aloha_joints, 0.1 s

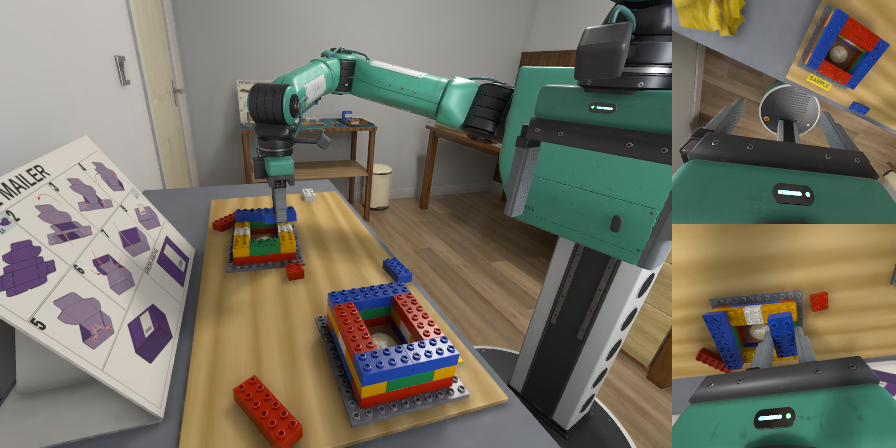R joints 112 57 -115 104 -80 82 57, 568 -338 118, -1 -1 -100, 23 97 -1, 30. L joints 108 40 -83 118 -69 100 -99, 455 133 259, 0 0 -100, 0 -100 0, 110. Torso joints 521. Base. Camera 799 264 389, -47 -77 -42, -86 51 3
[1.878, 0.691, -1.444, 2.059, -1.208, 1.739, -1.728, 1.00, 1.958, 0.997, -2.008, 1.822, -1.396, 1.426, 0.999, 0.28, 0.521, 0.000, 0.000, 0.000]

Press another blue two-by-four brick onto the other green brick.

[1.878, 0.692, -1.443, 2.060, -1.207, 1.739, -1.727, 1.00, 1.913, 0.979, -2.017, 1.818, -1.424, 1.375, 1.096, 0.00, 0.521, 0.000, 0.000, 0.000]
